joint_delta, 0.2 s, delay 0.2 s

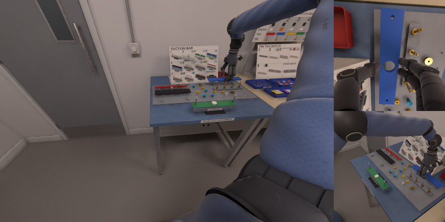R joints -29 133 -5 73 -61 46 -62, 681 -866 66, 0 -1 -100, -93 38 0, 44, tips 0 -34 176, 15 32 178, -15 32 178. Torso joints 458. Base. Camera 131 -49 427, 69 -36 -63, -47 -88 0

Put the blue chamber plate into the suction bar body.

R611489501632454446550485t500528490i500479494m500478493 B500500500
